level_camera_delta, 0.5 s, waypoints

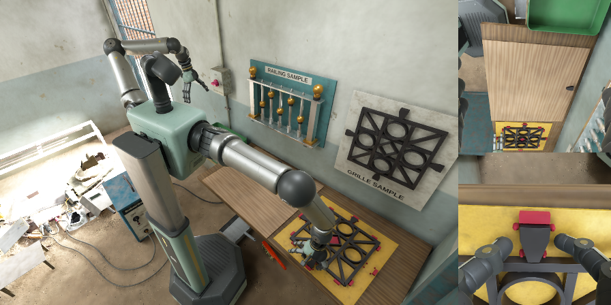R 258 1035 477, -2 100 1, -71 -2 71, 39, tips 0 -30 145, 23 96 134, 0 26 147, -23 99 132. L -246 570 1268, 17 98 -7, 74 -8 67, 126, tips 0 76 145, 23 -74 147, 0 -74 147, -23 -74 147. Base. Camera 1058, -6 63 78, 100 10 0

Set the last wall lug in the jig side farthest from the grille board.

R500470499500500500498t500502500i500506495m500500500r500503497 L500500500 B500500500
